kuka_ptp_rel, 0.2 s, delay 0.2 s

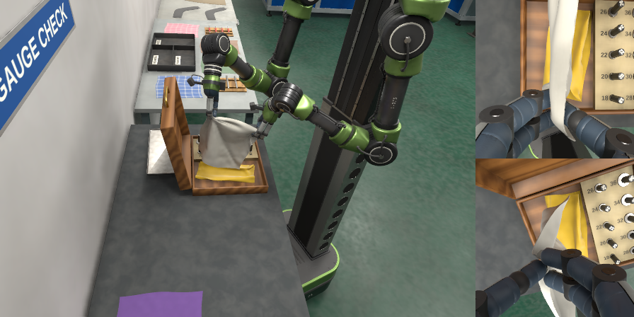R joints -4 4 130 32 -105 144, 457 -136 338, -1 0 -100, -55 -83 0, 0, tips 0 -16 143, 12 -4 144, -12 -4 145. L joints -42 -16 132 36 -86 106, 304 -52 258, 27 -17 -95, -44 -90 4, 0, tips 0 7 146, 12 -2 147, -12 -3 148. Torso joints 841. Base. Camera 888 771 1015, -39 -64 -66, -88 47 7

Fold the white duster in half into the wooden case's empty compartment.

R: PTP_REL {A1 0.41, A2 -0.82, A3 -1.75, A4 0.94, A5 1.07, A6 -3.27}
L: PTP_REL {A1 -0.19, A2 1.96, A3 -0.41, A4 0.62, A5 -3.30, A6 3.78}
